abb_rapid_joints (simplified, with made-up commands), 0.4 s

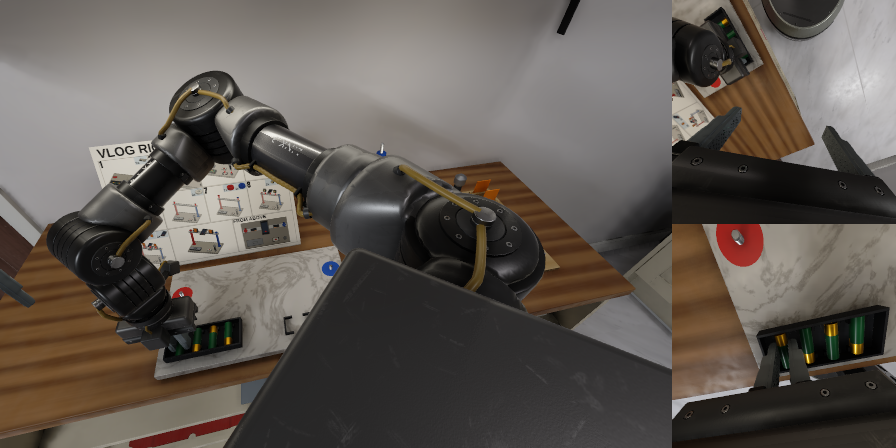R joints 93 20 -113 106 -68 -4 44, 473 -153 33, 0 0 -100, -76 -65 0, 13. L joints 117 -4 -101 76 -84 29 169, 527 -7 285, 0 0 -100, 0 100 0, 110. Torso joints 679. Base. Head -62 45. Camera 87 -72 617, 33 -62 -71, -88 -47 0
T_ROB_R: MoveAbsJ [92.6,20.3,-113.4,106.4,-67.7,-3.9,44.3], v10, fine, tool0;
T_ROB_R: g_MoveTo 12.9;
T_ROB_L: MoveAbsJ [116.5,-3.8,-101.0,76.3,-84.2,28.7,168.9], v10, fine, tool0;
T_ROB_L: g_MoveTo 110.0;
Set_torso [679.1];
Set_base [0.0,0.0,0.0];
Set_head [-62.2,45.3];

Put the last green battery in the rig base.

T_ROB_R: MoveAbsJ [92.7,20.6,-113.3,107.0,-67.8,-4.1,44.6], v10, fine, tool0;
T_ROB_R: g_MoveTo 22.9;
T_ROB_L: MoveAbsJ [116.6,-3.8,-101.0,76.2,-84.3,28.8,168.9], v10, fine, tool0;
